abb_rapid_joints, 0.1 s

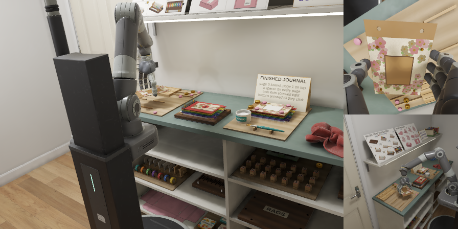R joints -16 20 18 101 -26 70 -44, 516 269 927, 0 1 -100, 50 87 1, 127, tips 0 -80 176, 30 71 178, 0 70 178, -30 71 178. Torso joints 632. Base. Camera -722 -909 1435, 71 60 -37, 61 -79 -11
MoveAbsJ [-15.9,20.5,17.7,100.6,-26.0,69.9,-43.6], vmax, fine, tool0;
g_MoveTo 127.0;
Set_thumb [0.0,-80.0,175.7];
Set_index [30.3,70.5,178.3];
Set_middle [0.0,70.4,177.8];
Set_ring [-30.3,70.6,178.3];
Set_torso [631.9];
Set_base [0.0,0.0,0.0];

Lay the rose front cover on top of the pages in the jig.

MoveAbsJ [-11.5,16.2,14.7,106.2,-23.1,67.7,-40.2], vmax, fine, tool0;
g_MoveTo 112.1;
Set_thumb [0.0,-69.0,177.7];
Set_index [30.3,65.2,179.2];
Set_middle [0.0,63.5,178.4];
Set_ring [-30.3,65.3,179.1];
